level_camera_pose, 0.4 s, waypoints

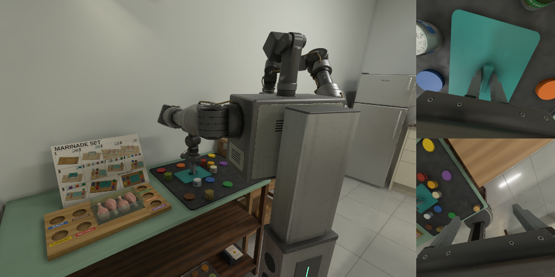R 377 223 1310, 0 100 0, 95 0 31, 110. L -80 592 1181, 0 100 0, -61 0 79, 19. Base. Camera 1402, 1 30 95, 100 -3 0
R594556577500600500595500531110 L480648545500600500439500579019 B500500500

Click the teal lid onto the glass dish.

L480645545500600500439500579008
